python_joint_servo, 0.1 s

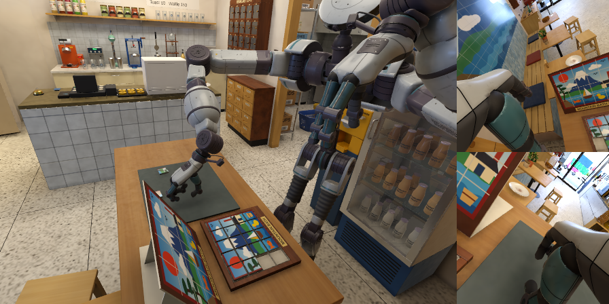R joints 106 41 -126 106 -141 59 -76, 698 -189 46, -1 -1 -100, 97 -23 -1, 28, tips 24 24 134, 24 92 135, 9 54 93. L joints 85 56 -38 114 65 -103 42, 647 303 505, 0 0 -100, -100 0 0, 119, tips 22 14 152, 30 -130 154, 6 -130 154. Torso joints 544. Base. Camera 1091 474 666, -60 -65 -47, -75 66 5
right.servo_j([1.841, 0.713, -2.202, 1.851, -2.469, 1.027, -1.323])
right.gripper.move(0.028)
right.move_thumb(0.024, 0.024, 0.134)
right.move_index(0.024, 0.092, 0.135)
right.move_middle(0.009, 0.054, 0.093)
left.servo_j([1.475, 0.969, -0.667, 1.994, 1.138, -1.794, 0.737])
left.gripper.move(0.119)
left.move_thumb(0.022, 0.014, 0.152)
left.move_index(0.030, -0.130, 0.154)
left.move_middle(0.006, -0.130, 0.154)
torso.move(0.544)
base.move(0.000, 0.000, 0.000)

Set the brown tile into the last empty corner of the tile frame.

right.servo_j([1.821, 0.795, -2.167, 1.784, -2.461, 0.942, -1.453])
right.move_thumb(0.024, 0.025, 0.134)
right.move_middle(0.009, 0.054, 0.092)
left.servo_j([1.477, 0.968, -0.668, 1.993, 1.137, -1.796, 0.736])
